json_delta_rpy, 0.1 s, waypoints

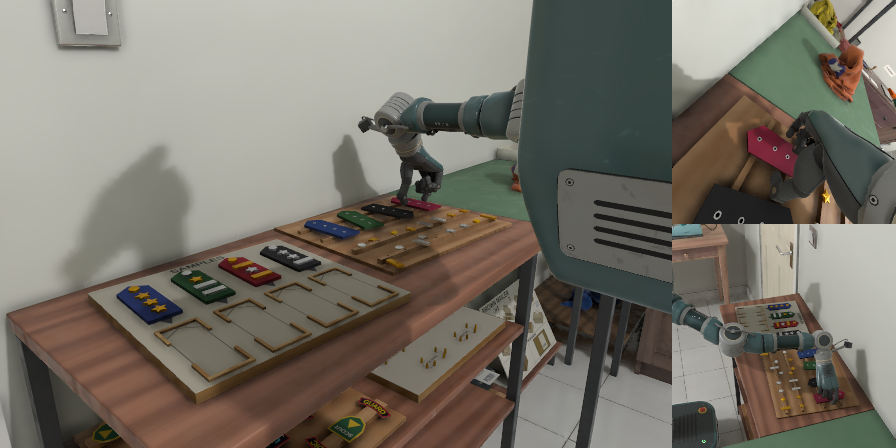R 661 -489 873, -1 7 -100, 4 -100 -7, 39, tips 15 10 114, 15 84 116, 6 44 75, -10 40 66, -21 39 59. Base. Camera -37 399 1175, 70 -65 -30, -68 -73 -1

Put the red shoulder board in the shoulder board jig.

{"arm": {"position": {"x": -0.2, "y": -0.2, "z": -4.7}, "rotation": {"roll": 0.0, "pitch": 0.0, "yaw": -0.3}, "grip": 0.40, "thumb": {"thumb_x": -0.3, "thumb_y": 0.0, "thumb_z": 0.6}, "index": {"index_x": -0.5, "index_y": -0.6, "index_z": 0.0}, "middle": {"middle_x": 0.0, "middle_y": 0.0, "middle_z": -0.2}, "ring": {"ring_x": -0.1, "ring_y": 0.2, "ring_z": 0.0}, "little": {"little_x": 0.2, "little_y": 0.0, "little_z": -0.1}}, "base": {"forward": 0.1, "left": 0.0, "turn_left": 0.0}}
